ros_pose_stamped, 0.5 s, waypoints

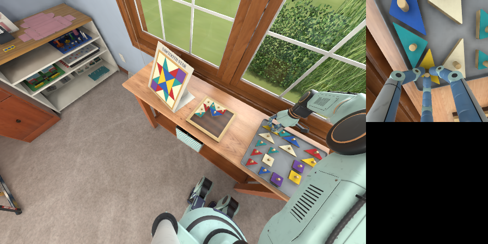R 585 -2 31, -1 -1 -100, -68 73 0, 11, tips 0 -13 147, 12 7 147, -12 7 147. Base. Camera 32 247 689, 35 27 -90, 60 -80 0
pose: {position: {x: 0.5851, y: -0.0017, z: 0.0309}, orientation: {x: 0.368, y: -0.930, z: 0.002, w: 0.005}}
gripper: {position: 0.0115}
thumb: {thumb_x: 0.0000, thumb_y: -0.0135, thumb_z: 0.1465}
index: {index_x: 0.0120, index_y: 0.0070, index_z: 0.1465}
middle: {middle_x: -0.0119, middle_y: 0.0071, middle_z: 0.1466}
base: {forward: 0.0000, left: 0.0000, turn_left: 0.000}

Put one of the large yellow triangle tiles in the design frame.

pose: {position: {x: 0.5851, y: -0.0017, z: 0.0364}, orientation: {x: 0.368, y: -0.930, z: 0.002, w: 0.005}}
gripper: {position: 0.0000}
thumb: {thumb_x: 0.0000, thumb_y: -0.0060, thumb_z: 0.1435}
index: {index_x: 0.0031, index_y: 0.0016, index_z: 0.1422}
middle: {middle_x: -0.0027, middle_y: 0.0022, middle_z: 0.1425}
